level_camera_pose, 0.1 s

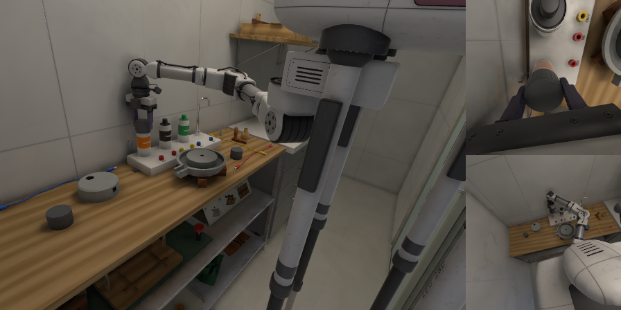R -337 350 957, 0 100 0, 95 0 -33, 59. Base. Camera 1325, 4 43 90, 100 -10 0
R416587489500600500595500467059 B500500500

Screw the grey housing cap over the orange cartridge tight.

R415587489500600500589500455049
